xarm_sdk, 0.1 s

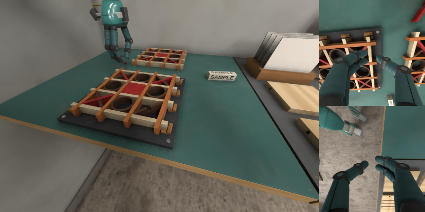R 313 -101 920, 0 1 -100, 86 51 1, 15, tips 0 -17 145, 12 15 147, -12 16 146. L 395 432 904, 0 -1 -100, 94 34 0, 19, tips 0 18 145, 12 -18 147, -12 -17 147. Base. Head 42 42. Camera 171 56 1041, 55 50 -67, 67 -74 0
right.set_servo_cartesian([313.4, -100.5, 920.0, 179.7, -0.3, 121.0])
right.set_gripper_position(103)
right.move_thumb(0.0, -16.8, 144.9)
right.move_index(11.5, 15.5, 146.5)
right.move_middle(-11.5, 15.7, 146.5)
left.set_servo_cartesian([395.3, 431.8, 904.4, -179.9, 0.5, 109.6])
left.set_gripper_position(126)
left.move_thumb(0.0, 18.3, 145.2)
left.move_index(11.5, -17.7, 146.7)
left.move_middle(-11.5, -17.4, 146.9)
base.move(0.0, 0.0, 0.0)
head.move(42.1, 41.9)

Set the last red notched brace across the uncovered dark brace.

right.set_servo_cartesian([313.1, -100.7, 919.5, 179.8, -0.2, 120.9])
right.set_gripper_position(104)
right.move_index(11.5, 15.4, 147.0)
right.move_middle(-11.5, 15.9, 146.8)
left.set_servo_cartesian([405.5, 451.8, 903.7, -179.9, 0.5, 129.1])
left.set_gripper_position(120)
left.move_thumb(0.0, 17.6, 145.3)
left.move_index(11.5, -17.8, 147.0)
left.move_middle(-11.5, -17.4, 147.0)
base.move(0.2, 0.0, 0.0)
head.move(42.0, 41.8)
